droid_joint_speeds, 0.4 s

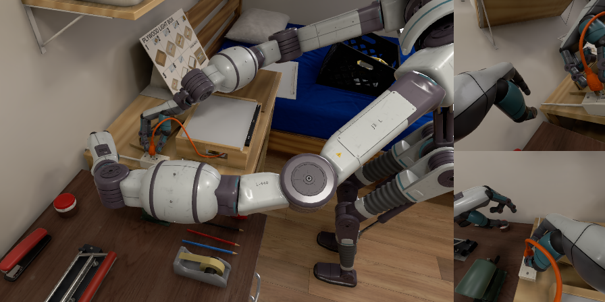R joints 87 -2 -78 66 34 -50 88, 821 363 84, -2 56 -83, 100 -2 -3, 7, tips 17 36 153, 26 72 155, 9 55 79. L joints 70 47 -40 50 140 -47 -91, 926 474 112, 53 -41 -74, -55 50 -67, 22, tips 21 -29 153, 22 -88 154, 9 -55 93. Torso joints 477. Base. Camera 379 1039 764, 20 -72 -66, -95 -30 4

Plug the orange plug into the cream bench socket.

[0.11, -0.06, -0.14, -0.05, 0.07, -0.19, 0.30, 1.00, 0.000, 0.000, 0.000, 0.000, 0.000, 0.000, 0.000, 0.000, 0.000, 0.00, 0.00, 0.00, -0.01, 0.00, 0.00, 0.00, 0.82, 0.000, 0.000, 0.000, 0.000, 0.000, 0.000, 0.000, 0.000, 0.000, 0.002, 0.000, 0.000, 0.000]
